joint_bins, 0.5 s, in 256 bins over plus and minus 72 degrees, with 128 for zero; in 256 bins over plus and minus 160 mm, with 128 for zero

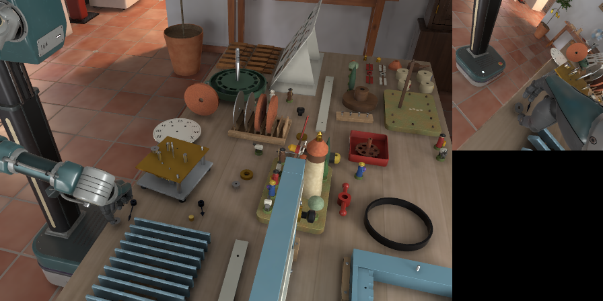R joints 50 62 -62 67 112 -87 -110, 466 -376 847, 0 0 -100, -29 96 0, 33, tips 15 23 124, 24 71 125, 6 71 125, -10 40 66, -22 39 60. Torso joints 732. Base. Camera 952 -994 1622, -21 76 -62, 97 25 -2

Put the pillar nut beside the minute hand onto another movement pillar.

124 125 128 124 127 132 124 68 128 131 128 128 125 128 128 125 128 128 128 128 128 128 128 128 128 128 128
